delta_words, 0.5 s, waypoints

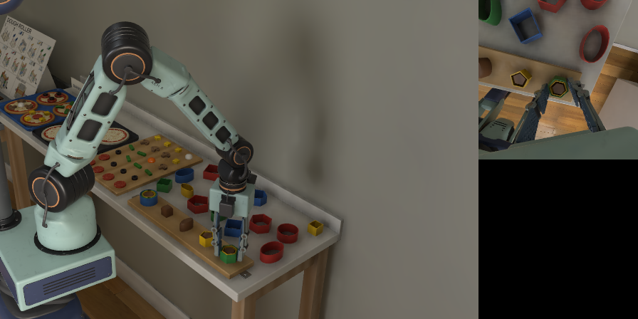R 18 924 1219, 0 100 1, 96 0 -29, 46. Base. Camera 968, 2 48 88, 100 -5 0

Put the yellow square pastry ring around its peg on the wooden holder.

R right 10 up 34 away 6 cw 2 B500500500
